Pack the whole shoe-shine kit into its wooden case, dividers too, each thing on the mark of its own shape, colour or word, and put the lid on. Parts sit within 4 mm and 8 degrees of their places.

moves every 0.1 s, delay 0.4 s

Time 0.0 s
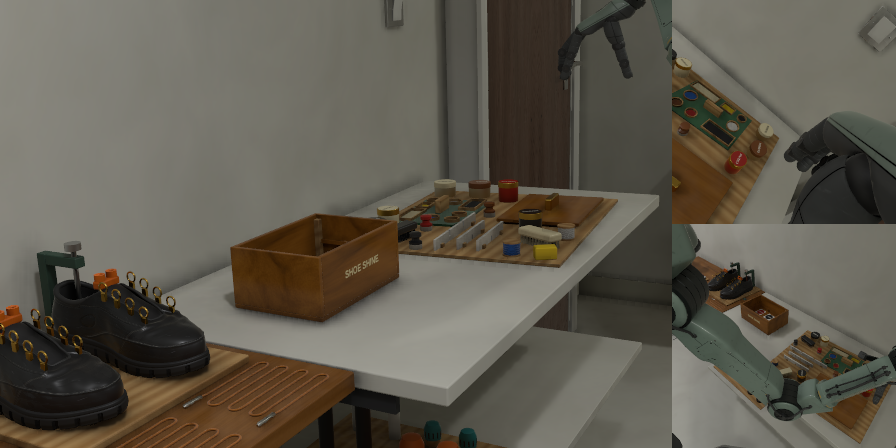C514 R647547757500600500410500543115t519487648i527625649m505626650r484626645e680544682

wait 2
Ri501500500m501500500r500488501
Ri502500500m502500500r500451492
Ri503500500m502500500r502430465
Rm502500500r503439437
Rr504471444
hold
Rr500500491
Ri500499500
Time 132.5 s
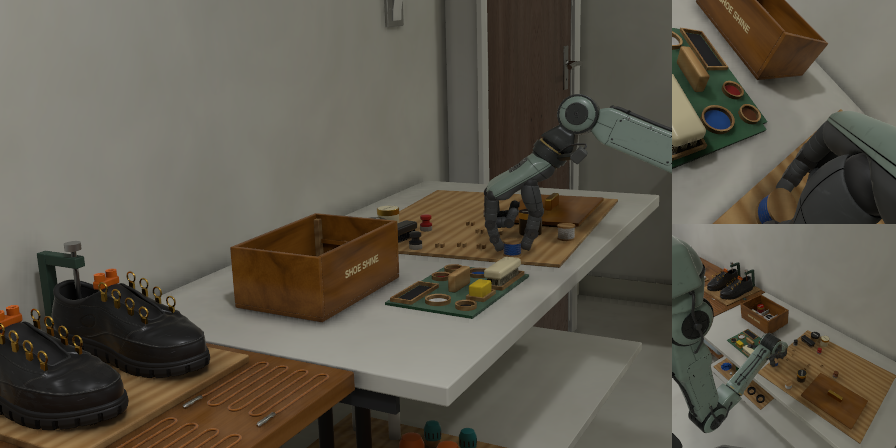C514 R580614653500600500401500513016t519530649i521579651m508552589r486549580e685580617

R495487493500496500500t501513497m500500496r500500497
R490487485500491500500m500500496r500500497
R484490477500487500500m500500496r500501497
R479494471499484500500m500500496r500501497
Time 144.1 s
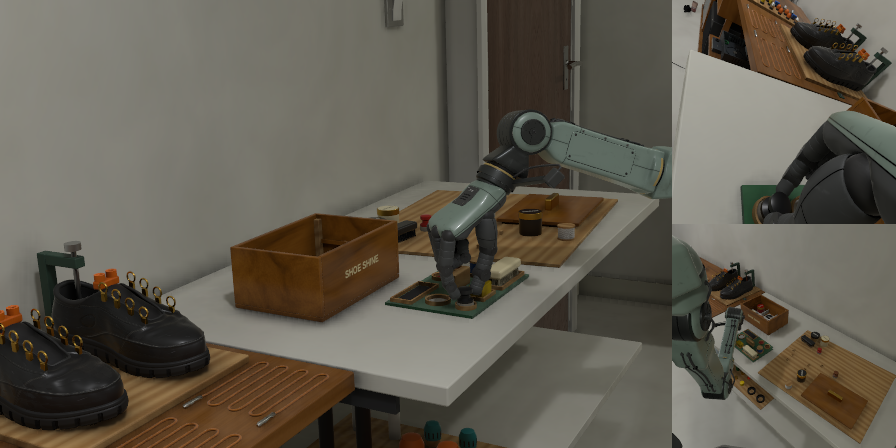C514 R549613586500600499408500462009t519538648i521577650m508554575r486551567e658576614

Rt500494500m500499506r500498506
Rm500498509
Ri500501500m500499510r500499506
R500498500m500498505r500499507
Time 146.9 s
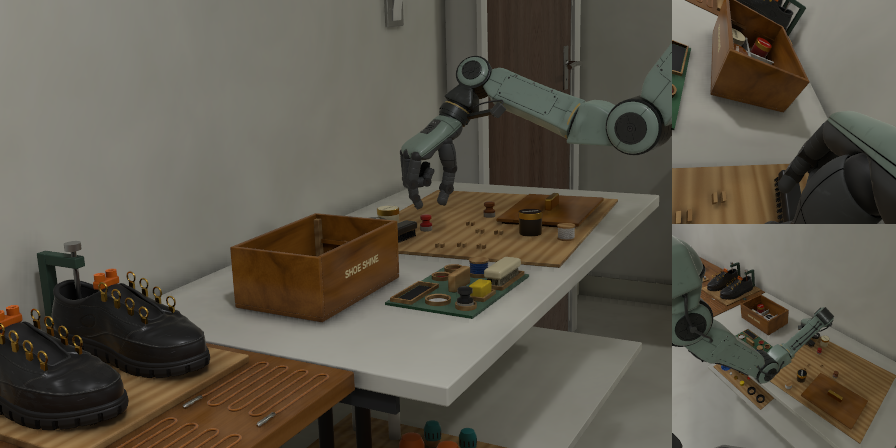C514 R545599689500600499408500461018t519530648i520583650m508552589r487549580e637561654

R500503503
R500500500
hold
hold
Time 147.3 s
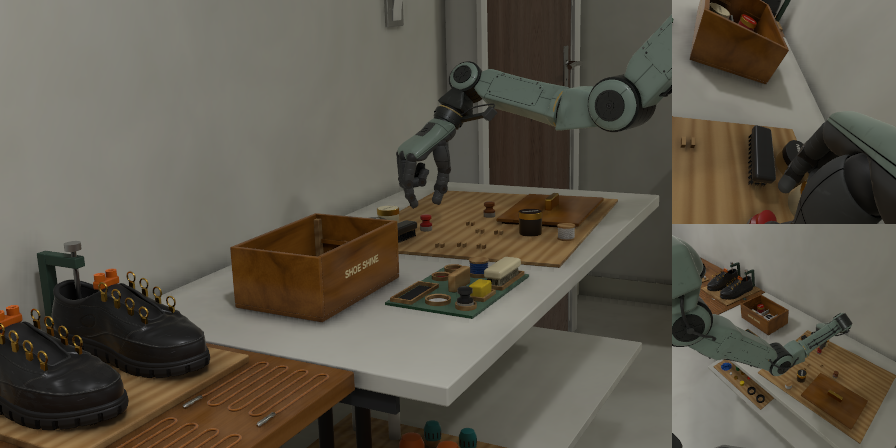C514 R545604706500600499408500461018t519530648i520583650m508552589r487549580e633553665

R500506500
R500511500
R500514500
R499514500501500500500
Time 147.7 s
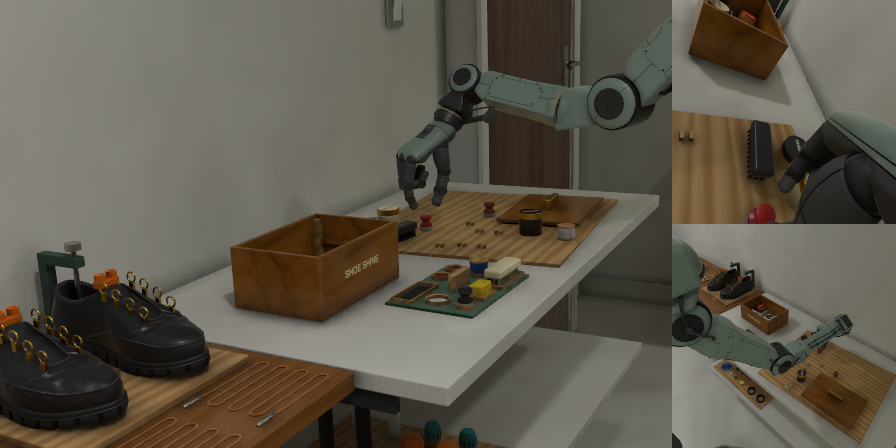C514 R545604707500600500408500461018t519530648i520583650m508552589r487549580e633553665

R500511500
R500507500
R500504500
hold
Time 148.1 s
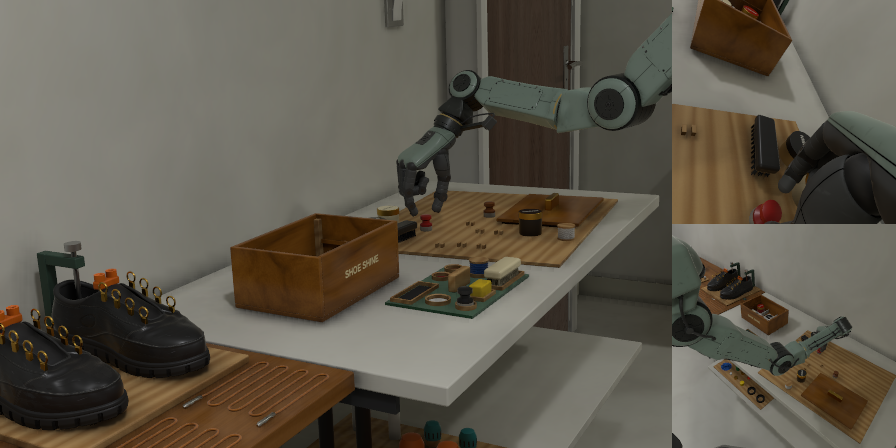C514 R545608707500600500408500461018t519530648i520583650m508552589r487549580e634553665

hold
Rt500501500i500498500
Rt500504500i500495500
hold
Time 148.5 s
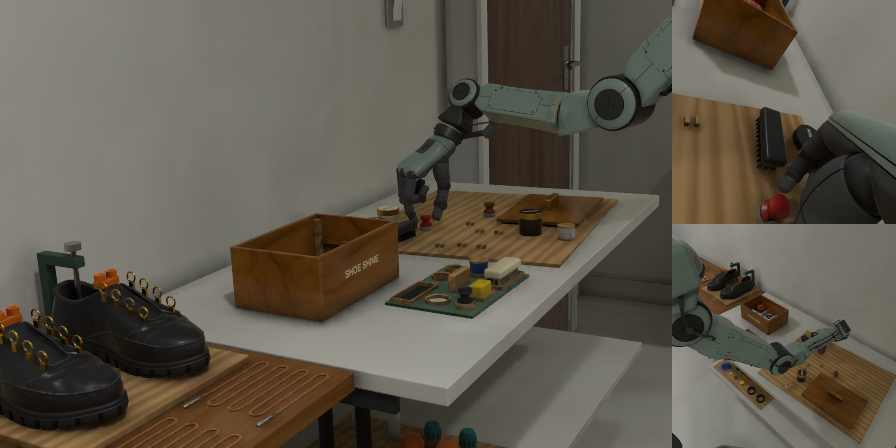C514 R545612707500600500408500461018t519530648i520583650m508552589r487549580e633553665

Rt500504500i500495500
Rt500503500i500495500
Rt500503500i500495500
Rt500503500i501494500
Rt500501500i500497499
Rt501505499i501494498m500500498r500500498
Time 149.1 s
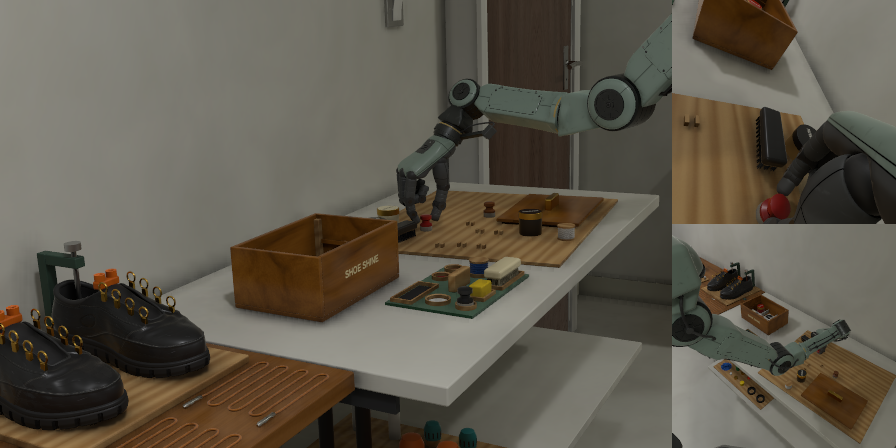C514 R545612707500600500408500461012t519534648i520579650m508552589r487549580e633553665

Rt501509498i501491497m500500496r500500496
R500499500t501510497
R500495500t501511497i502490497m500500496r500500496
R500490498m500500496r500500497
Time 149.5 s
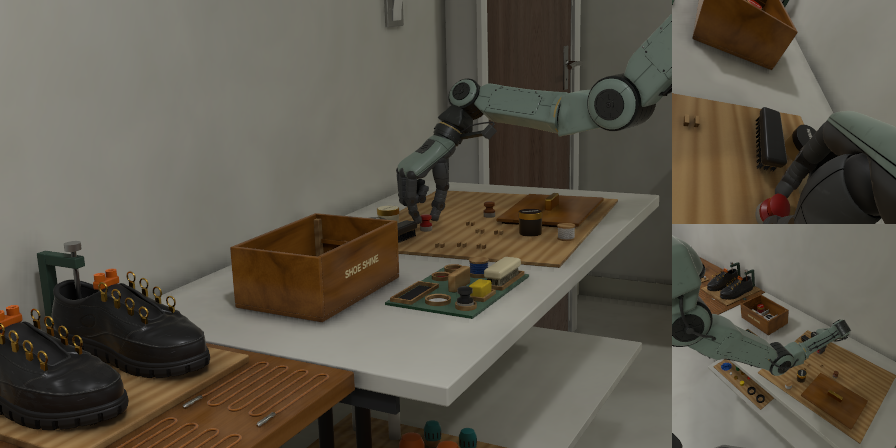C514 R545612707500600500408500461010t519535649i521575650m508552589r487549580e633553665

R501483489m500500496r500500497
R501477478m500500496r500501497
R500477462
R500480448m500500496r500501497
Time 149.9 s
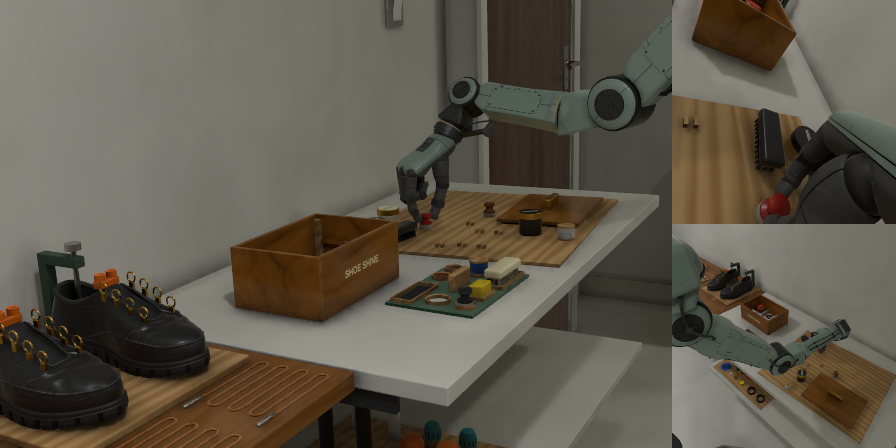C514 R545610707500600501408500461008t520536648i521574650m508552584r487549575e633553665

R501485441
R501490439m500501497r500501497
R501494438
R501497439
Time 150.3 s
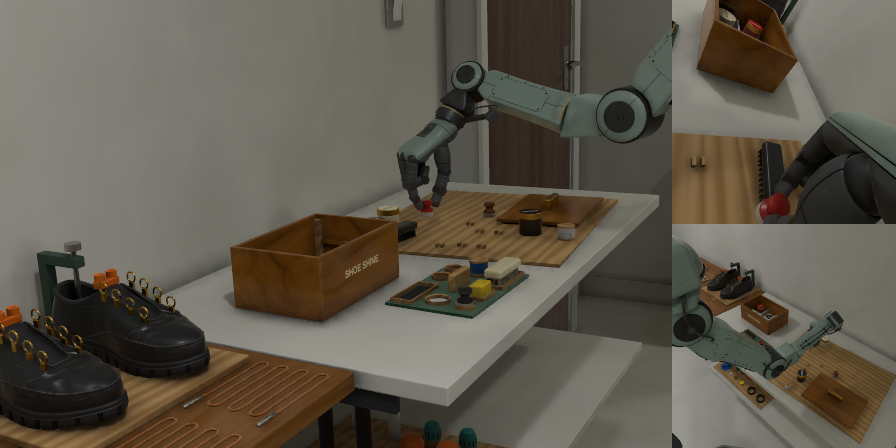C514 R544601695500600501408500461008t520536648i522574650m509552580r487550572e636558659

R500499439m500501499r500501499
R500502439
R501507439
R501512441
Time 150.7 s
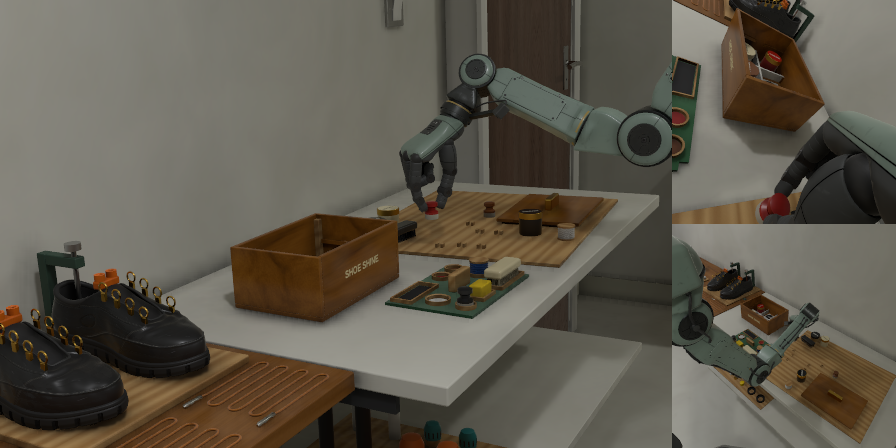C514 R544597668500600501408500462008t520536648i522574650m509553577r487551568e640566644

R501518448
R501523458
R501523475
R500518490
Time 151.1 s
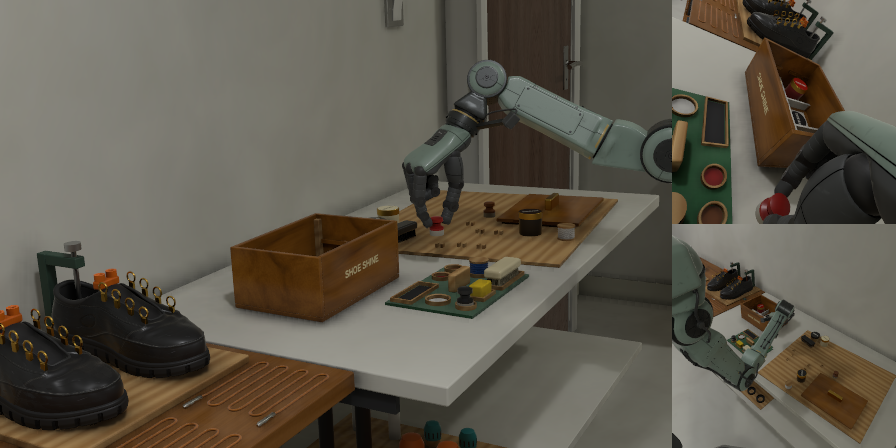C514 R544599641500600501408501461009t520536648i522574650m509554576r486552568e645571632

R500510497
hold
hold
hold
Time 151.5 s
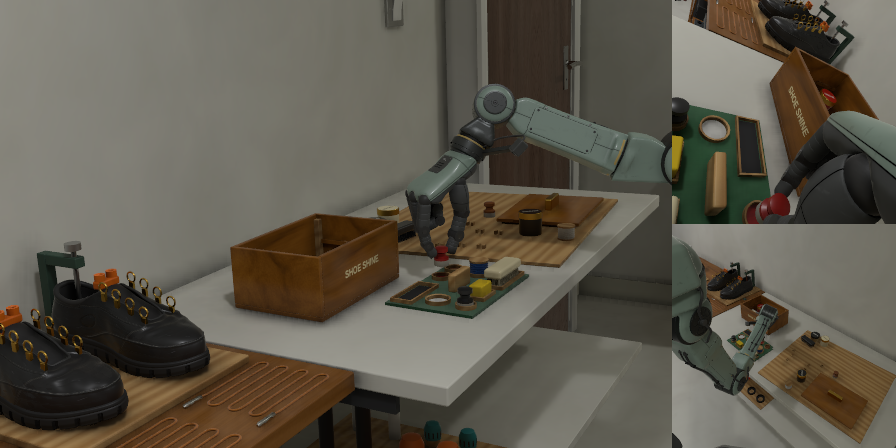C514 R544608625500600501408501461009t520536648i522574650m509554576r486552568e650574625

hold
R499500501
R499501502499500500500
R499503501
R500504500
R500505500
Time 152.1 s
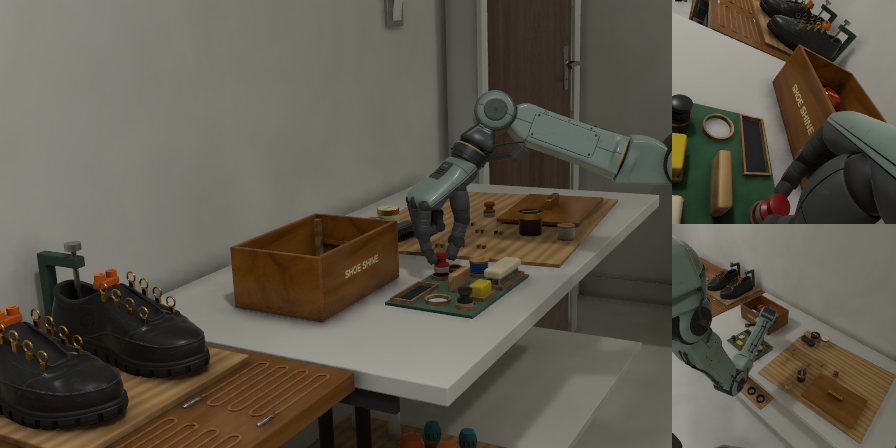C514 R544609625500600501408500461009t520536648i522574650m509554576r486552568e651574624

R500505500
R500505500
R500504500
R500502500
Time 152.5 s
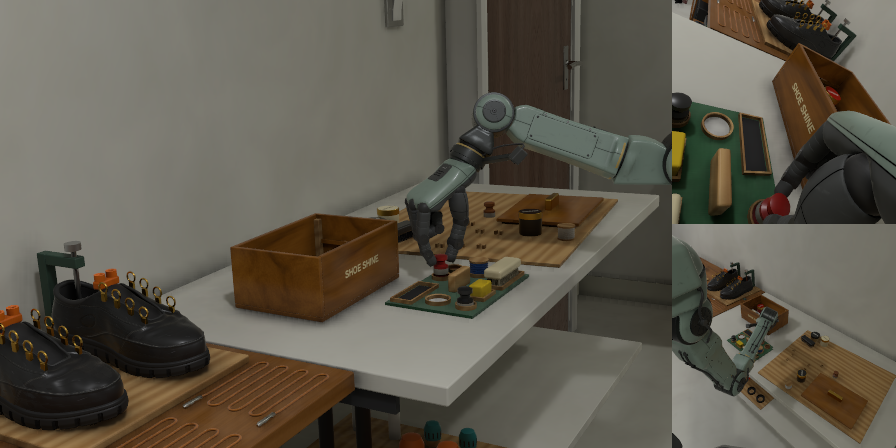C514 R544611625500600500408500461009t520536648i522574650m509554576r486552568e651574625

hold
hold
Rt501505499i500495499
Rt501500500i500499500
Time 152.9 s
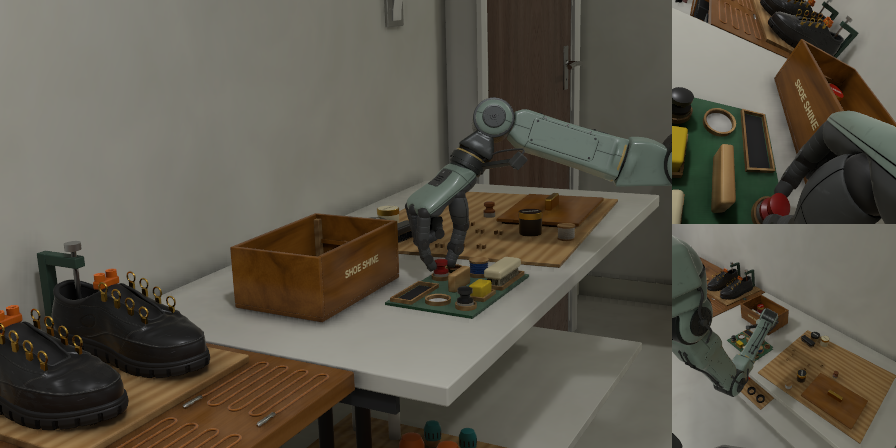C514 R544613625500600500408500461009t520536648i522574650m509554576r486552568e652574625

Rt500499500i500501500
hold
Rt500499500i500501500
Rt500499500i500501500
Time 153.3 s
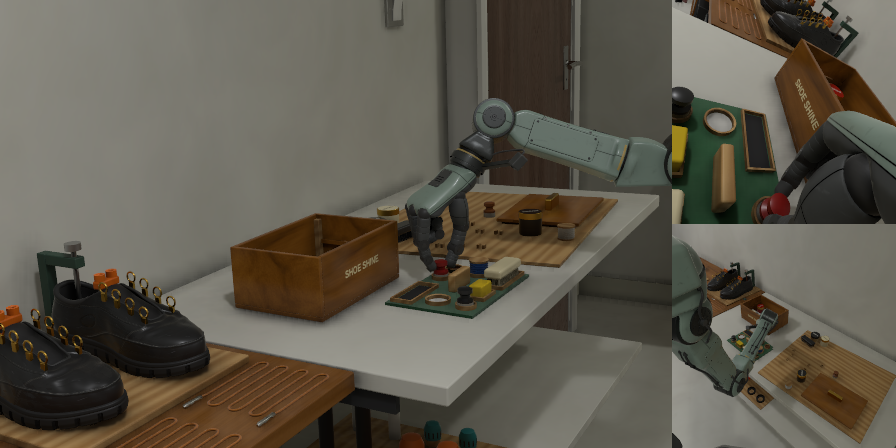C514 R544613625500600500408500461009t520536648i521575650m509554576r486552568e652574625

Rt500495500i500505500m500500501r500500501
Ri499506500m500499506r500498505
Rm500498509r500499506
Rt500499500m499498509r500499506
R500497500m499500503r500499506
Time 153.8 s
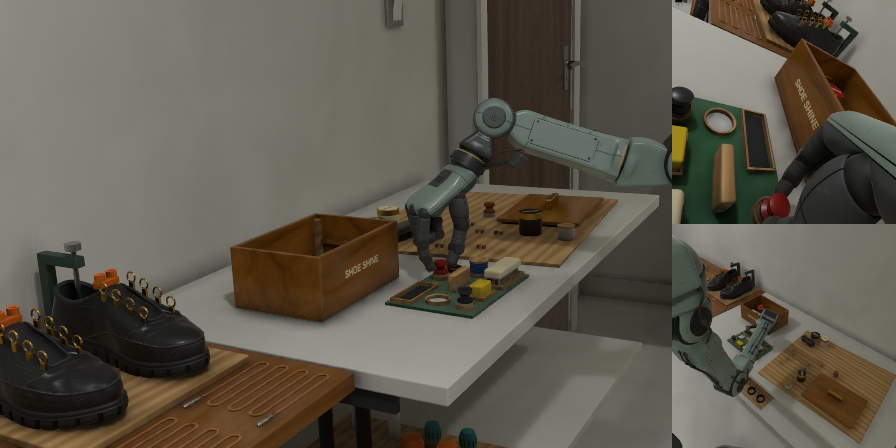C514 R544613625500600500408500461012t520534648i521576650m509554576r486552568e652574625

R500493500m500500503r500499505
R501487504m500500503r500499504
R503481510m500500503
R508478523500501499500m500500503
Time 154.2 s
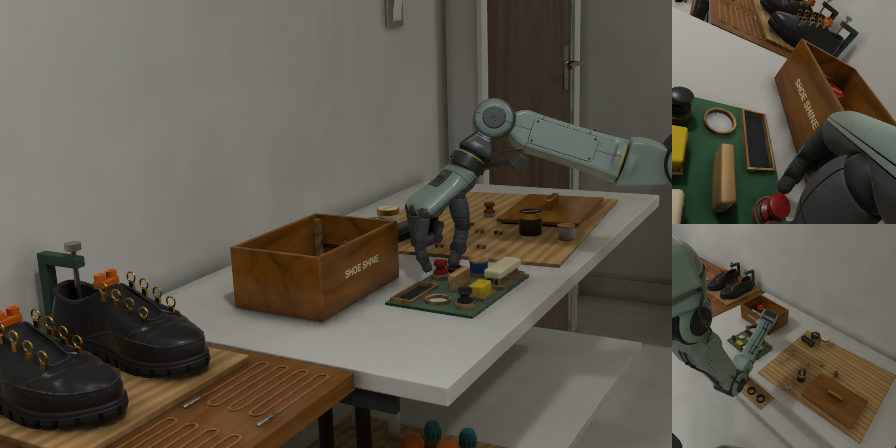C514 R544613625500600500408500461018t520530648i520582650m508552584r487550573e652574625

R513480539500502499500m500501502r500500501
R517484550500503500500
R519488556500503500500
R520491558500502499500
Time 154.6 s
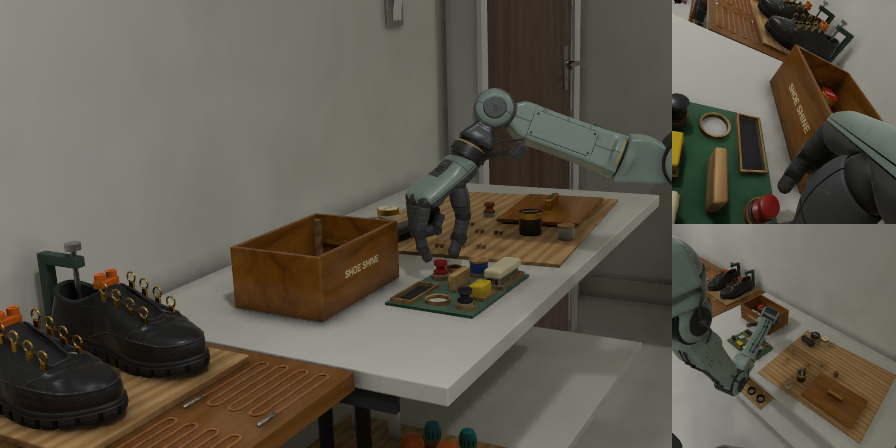C514 R544607627500600500408500461018t520530648i520583650m508552588r487549579e651574625

R520493559500502499500
R520496559501503499500
R519497559501503500500
R520498559501503500500
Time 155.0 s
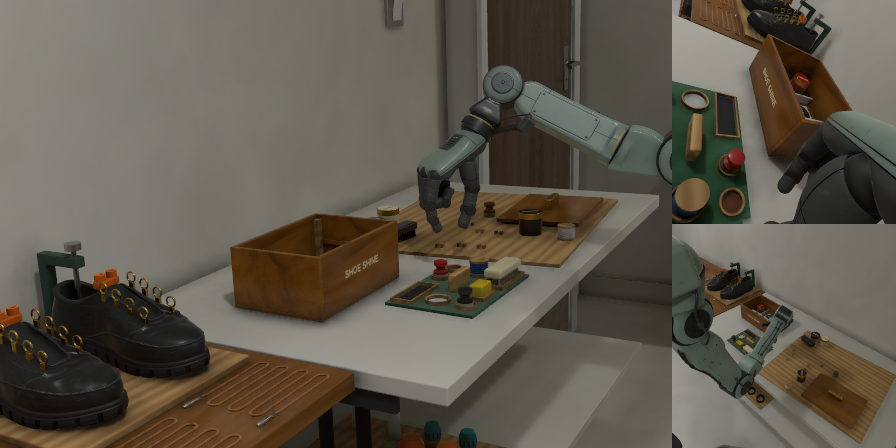C514 R550600644500600500406500465019t520530648i520583650m508552589r487549580e652574631

R520499559500503499500
R520500558500503499500
R519502558501503499500
R519503558501503500500
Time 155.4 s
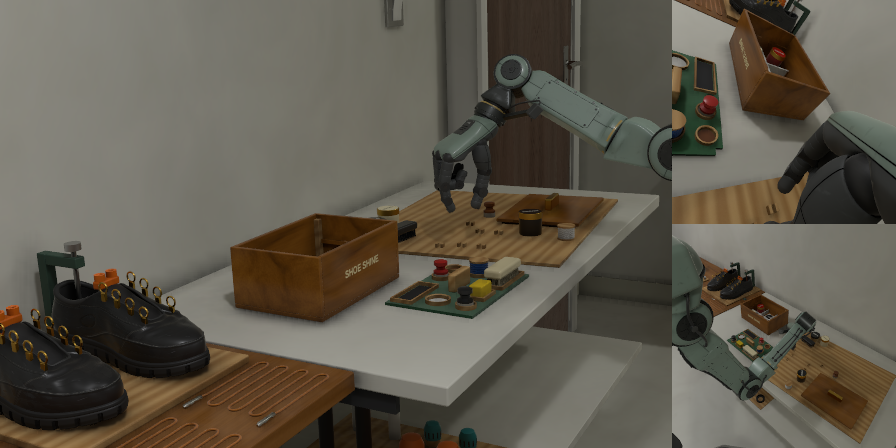C514 R561597673500600500405499469019t520530648i520583650m508553589r487549580e653572641

R520504559501503500500
R519506555501503500500
R517508550
R513510539501502499500
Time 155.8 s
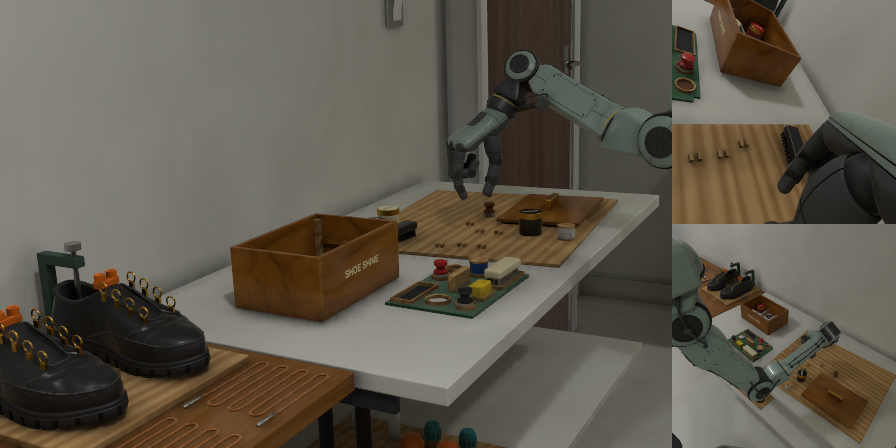C514 R571598699500600499404500473019t520530648i520583650m508553589r487549580e653568652

R508511524
R504509511
hold
hold
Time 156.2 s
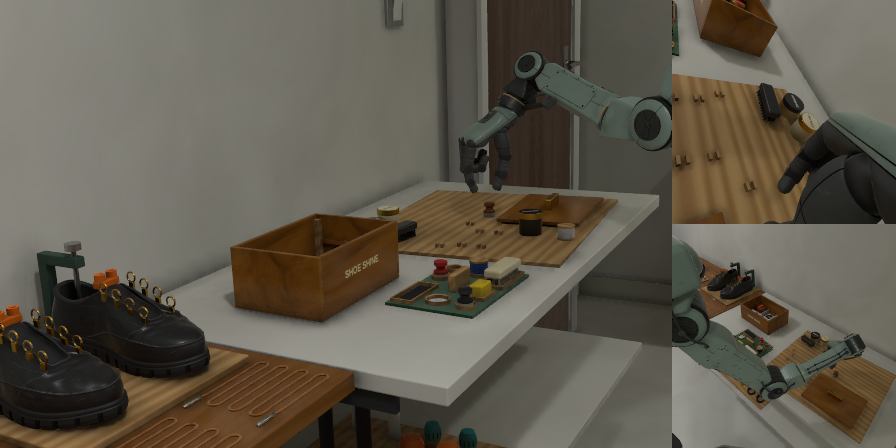C514 R579601724500600499403499477019t520530648i520583650m508553589r487549580e653562666

hold
hold
R499506500
R499511500500500501500
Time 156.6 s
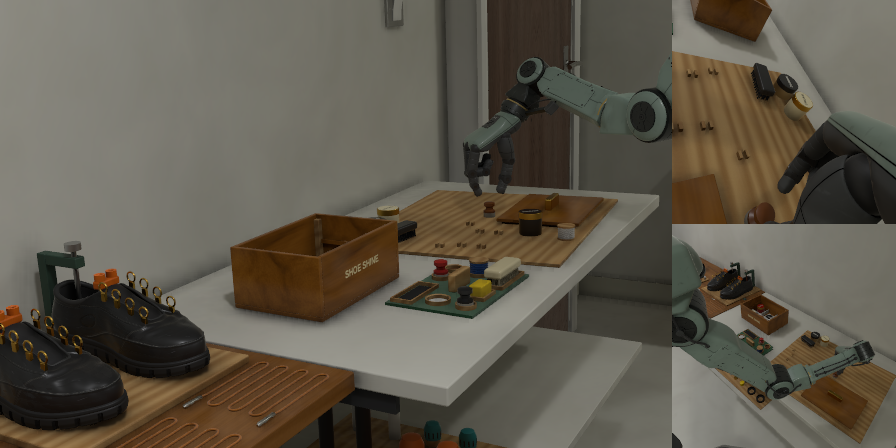C514 R582604731500600500402500478019t520530648i520583650m508553589r487549580e653560670

R500514499
R501514500
R500511500
R500508500
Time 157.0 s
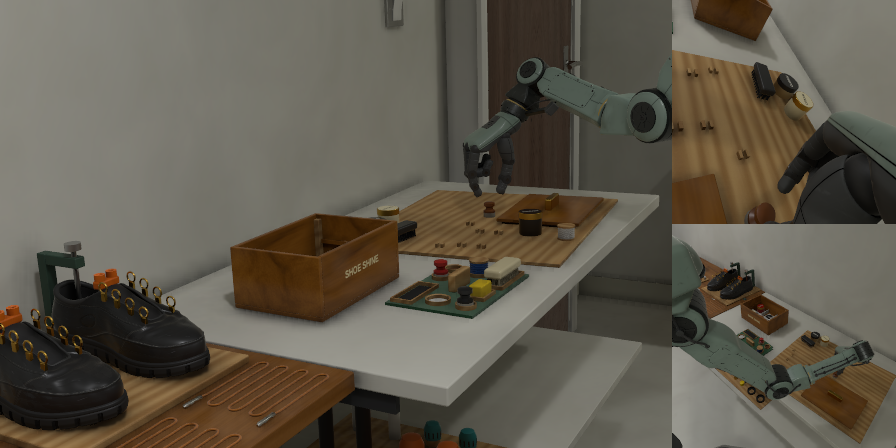C514 R582605730501600500402501478019t520530648i520583650m508553589r487549580e653560669

hold
R500501500
hold
hold
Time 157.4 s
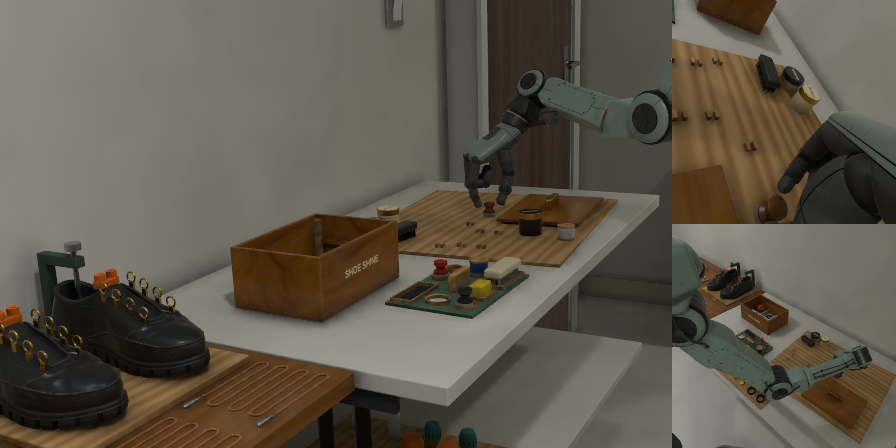C514 R582611730500600500402500478019t520530648i520583650m508553589r487549580e654561669

Rt500503500i500495500
Rt500504500i500494500
Rt500504500i501494500
Rt500504500i501493500
Rt500504500i501494500
Ri500494500
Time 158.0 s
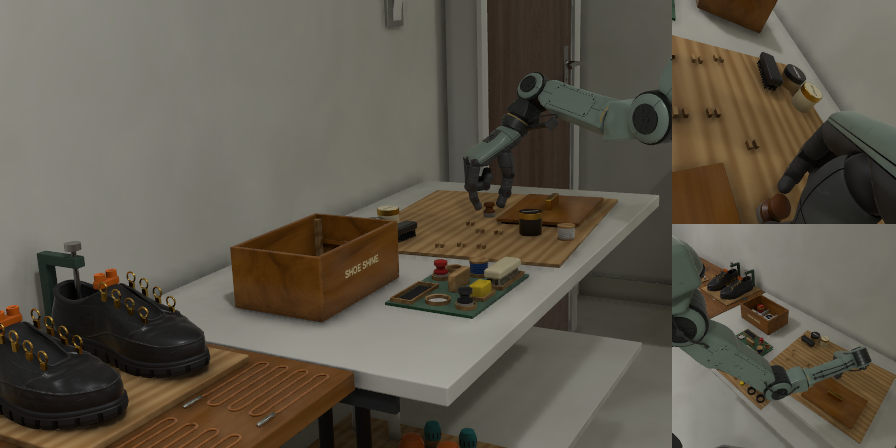C514 R582612730500600500402500478019t520530648i520583650m508553589r487549580e654561668

Rt500502499i500496498
Rt500506498i501493497m500500497r500500497
Rt501510497i502490496m500499496r500500496
Rm500500496
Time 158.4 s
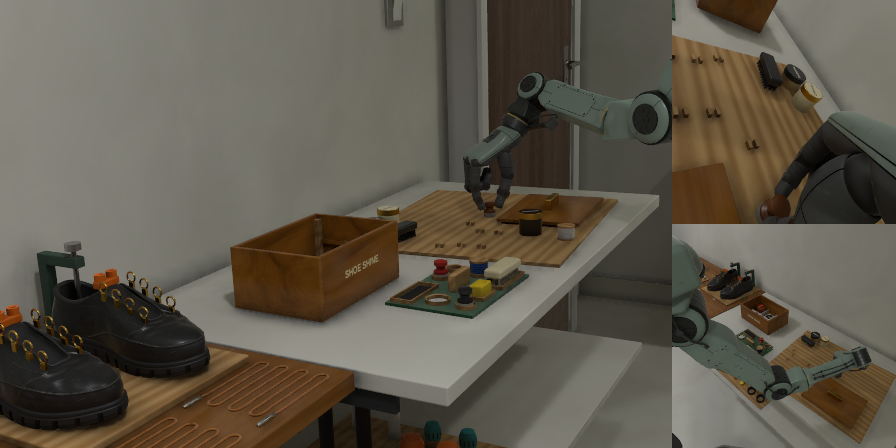C514 R582612730500600500402500478010t520534649i521575651m508553590r487549580e654561668

R500497500t501510498m500500496r500500497
R500493500m500500496r500500497
R498490494m500500496r500500497
R495488483m500500496r500501497
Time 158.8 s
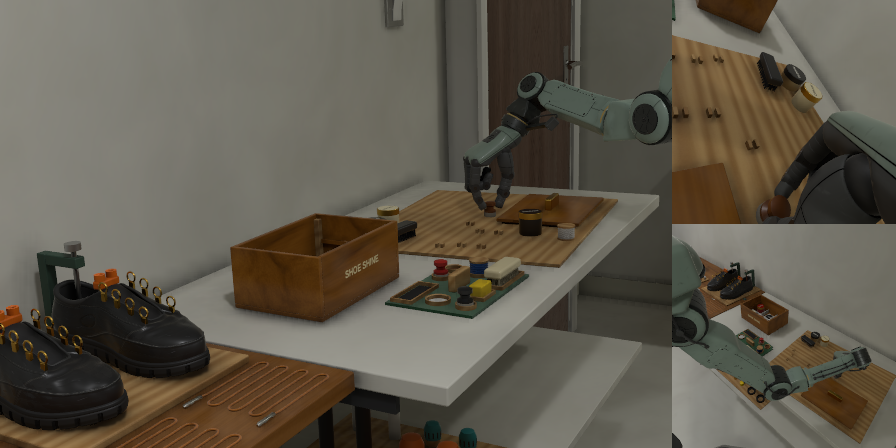C514 R582612730500600500402500478009t520534648i521573650m508553587r487549577e654561668

R491489469m500500496r500501497
R486490455
R483492446m500500497r500501497
R482494443
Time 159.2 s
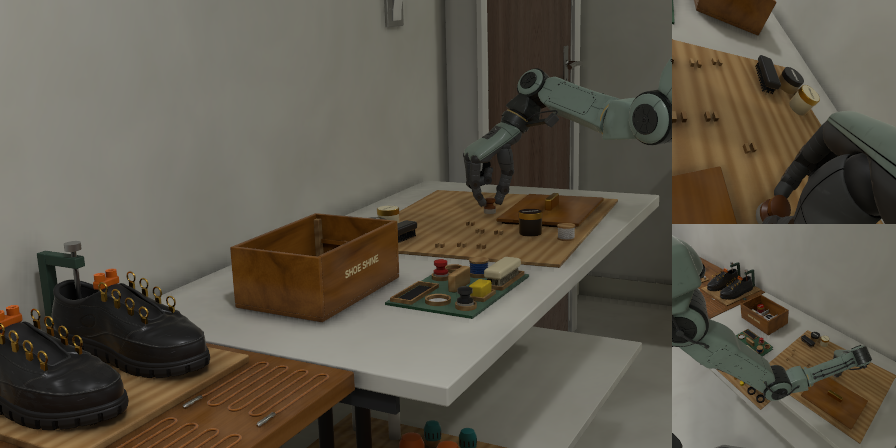C514 R582609729500600500402500478009t520535648i522573650m508553582r487549574e654561668

R482496442i501491498m500501498r500501497
R482497442
R483498442
R483499442
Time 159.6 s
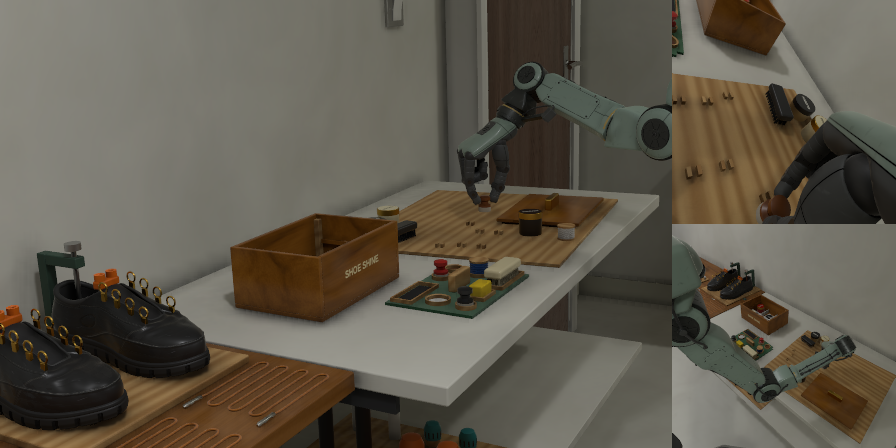C514 R575605711500600500402500478009t520535648i522573650m508553578r487550570e655568656

R482500442
R482500442
R482502442
R482504442
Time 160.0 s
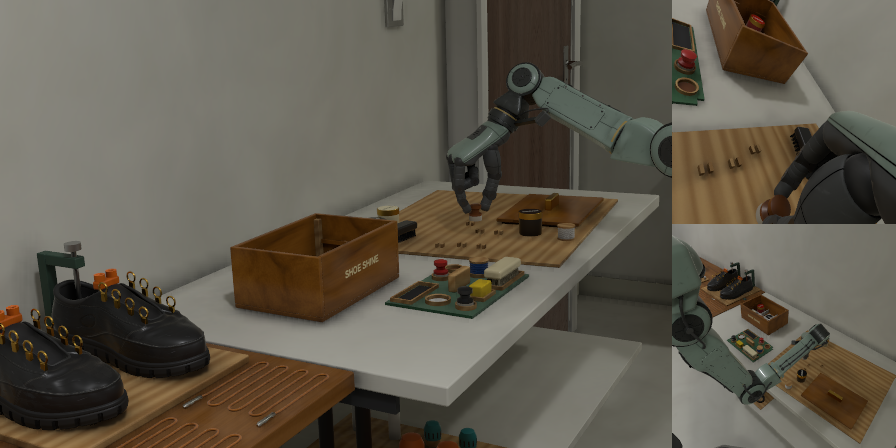C514 R567603686500600501402500478009t520535648i521573650m508554576r487551567e656573643

R483506445
R485509450
R489511461
R493511477
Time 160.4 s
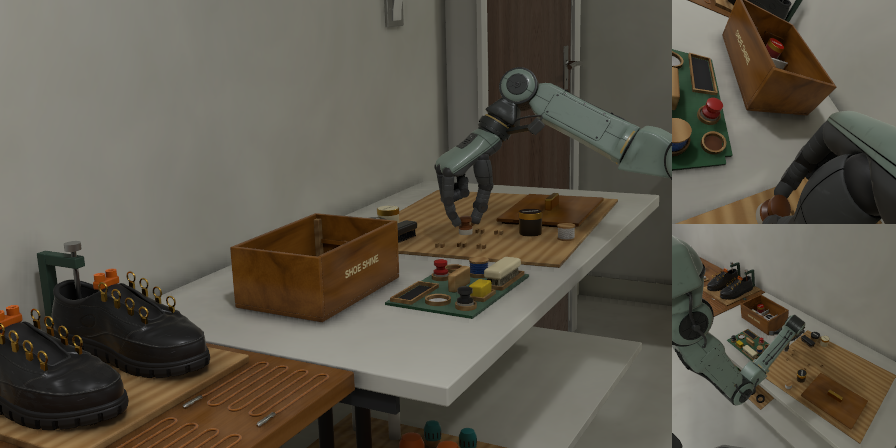C514 R558603660500600501402500478009t520535648i521573650m508554576r487551567e658575632

R497508490
R499504497
hold
hold
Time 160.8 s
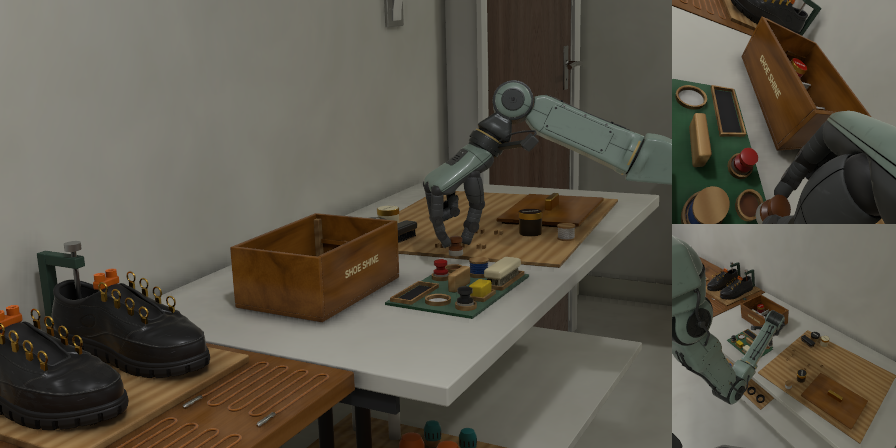C514 R551607638500600501402500478009t520535648i521573650m508554576r487551567e658576626

R500500500
R499501500
R499503500
R500504500
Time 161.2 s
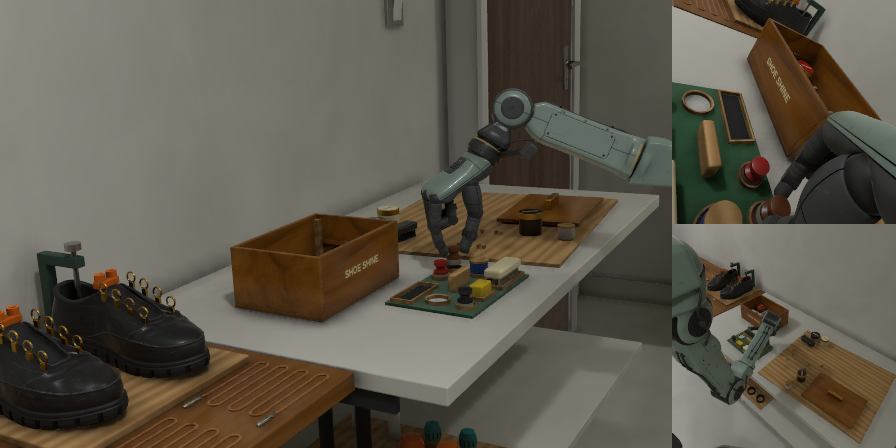C514 R550609635500600500402500478009t520535648i521573650m508554576r487551567e658576625

R501505500
R500505500
R500504500
R500504500
hold
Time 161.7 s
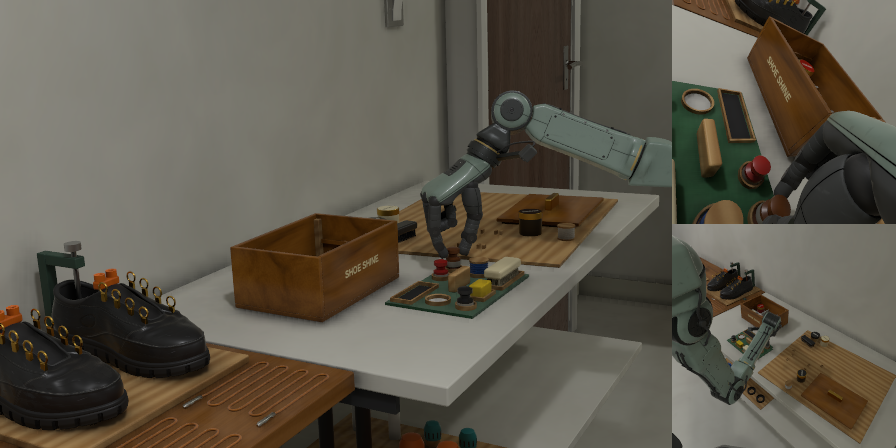C514 R550611635500600500402500478009t520535648i521573650m508554576r487551567e659576625

R500501500500501500500
hold
hold
Rt501507498i501493498r500501500
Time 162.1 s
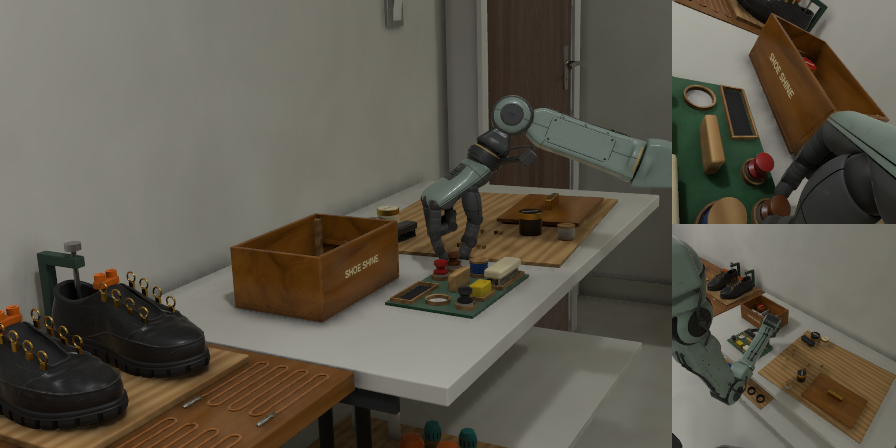C514 R550613635500600500402500478009t520535648i521573650m508554576r487551567e659576625

Rt500502499i500498499r500501500
Rt500499500i500501500r500499500
Rr500499500
Rt500499500i500501500
Rt500499500i500501500
Rt500497500i499503500
Rt500495500i499507500m500500502r500499503
Rt500496500m500497505r500499506
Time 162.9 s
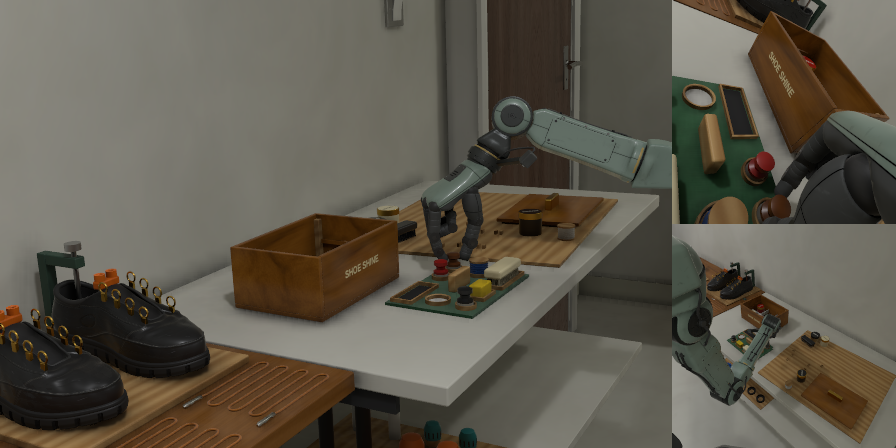C514 R550613635500600500402500479012t520533648i521575650m508554576r487551567e659576625

Rt500499500m500499508r500497508
R500499500m500500505r500498508
R500496500m500500503r500499506
R500491500t500501500m500500503
R500485500r500501502
R500478500m500500503
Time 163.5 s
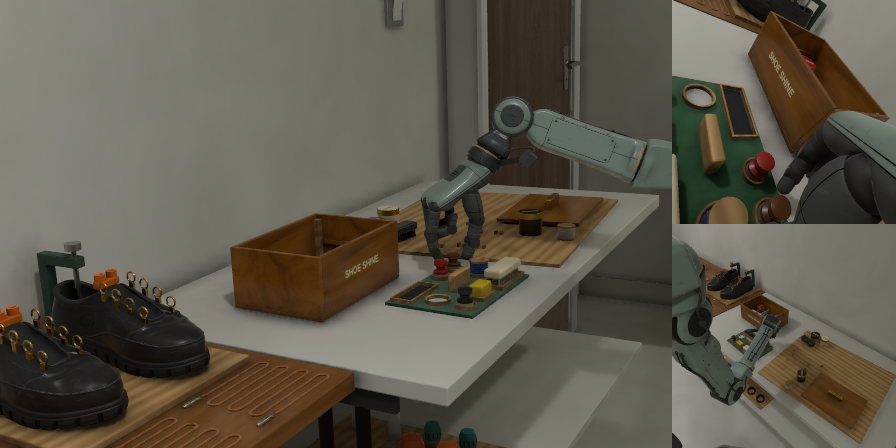C514 R550613635500600500402500479019t519529648i520582650m508551581r487549573e659576625

R500466500m500500503
R500457500
R500456500m499501502
R499460500m499501502
